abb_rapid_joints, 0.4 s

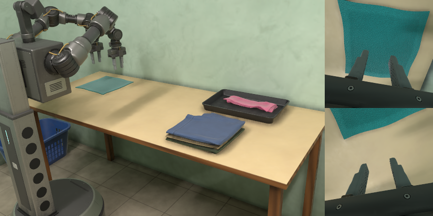R joints 117 -7 -130 69 -58 40 -96, 599 -29 169, 0 0 -100, 100 -9 0, 42. L joints 114 16 -122 75 -72 28 51, 617 211 169, 0 0 -100, 100 -10 0, 40. Torso joints 642. Base. Camera -849 -1675 797, 68 61 -39, 65 -76 -6
T_ROB_R: MoveAbsJ [117.5,-6.9,-129.6,69.4,-57.9,40.2,-96.4], vmax, fine, tool0;
T_ROB_R: g_MoveTo 42.0;
T_ROB_L: MoveAbsJ [114.1,16.2,-121.7,75.1,-72.3,28.5,51.3], vmax, fine, tool0;
T_ROB_L: g_MoveTo 39.9;
Set_torso [641.6];
Set_base [0.0,0.0,0.0];

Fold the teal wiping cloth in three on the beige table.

T_ROB_R: MoveAbsJ [117.5,-6.5,-129.4,70.0,-57.8,39.8,-96.3], vmax, fine, tool0;
T_ROB_L: MoveAbsJ [114.1,16.1,-121.7,75.1,-72.4,28.4,51.4], vmax, fine, tool0;
Set_base [4.1,0.2,4.9];
